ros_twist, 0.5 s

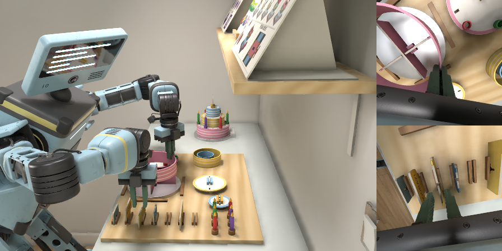R 415 -213 86, 0 0 -100, 100 0 0, 22. L 483 82 118, 1 1 -100, 71 71 1, 3. Base. Camera 628 -1207 676, -5 95 -32, 100 5 -2

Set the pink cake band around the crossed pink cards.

right_twist: {linear: {x: 0.000, y: 0.000, z: 0.000}, angular: {x: 0.00, y: 0.00, z: 0.00}}
right_gripper: {position: 0.022}
left_twist: {linear: {x: -0.001, y: -0.002, z: -0.009}, angular: {x: -0.01, y: 0.00, z: 0.00}}
left_gripper: {position: 0.004}
cmd_vel: {linear: {x: 0.000, y: 0.000}, angular: {z: 0.000}}
